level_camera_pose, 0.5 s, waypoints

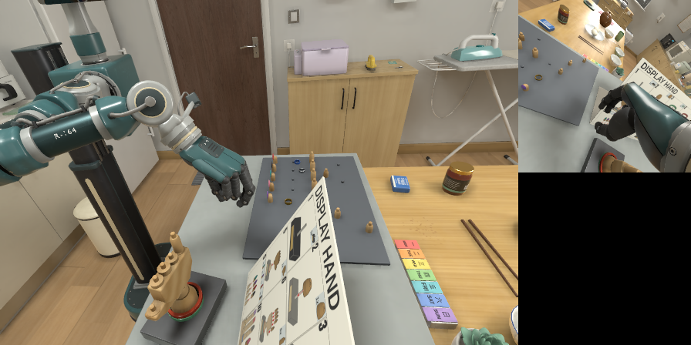R -85 329 413, 0 100 0, 97 0 -26, 26, tips 15 27 124, 24 68 126, 6 68 126, -10 40 66, -21 39 59. Base. Camera 513, -5 55 83, 100 9 0
R479582353500600500597500474026t500500500i500500500m500500500r500500500l500500500 B500500500

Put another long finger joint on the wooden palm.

R511597388500600499593500463026i500499500
